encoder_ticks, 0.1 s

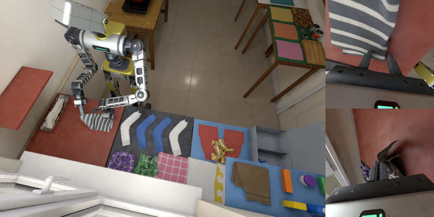R joints -1 -1 -13 119 2 -73 78, 460 -111 902, 67 21 -71, -63 -34 -70, 4. L joints 58 22 -92 90 60 -77 -7, 389 55 797, 0 0 -100, -98 -19 0, 44. Torso joints 478. Base. Camera 781 557 1980, -43 -9 -90, -24 97 2
2032,2040,1896,3399,2074,1220,2931,4,2708,2297,1000,3076,2728,1169,1972,44,478,0,0,2048

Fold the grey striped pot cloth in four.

2032,2040,1896,3400,2074,1220,2932,1,2707,2297,999,3077,2726,1170,1973,35,478,0,0,2048
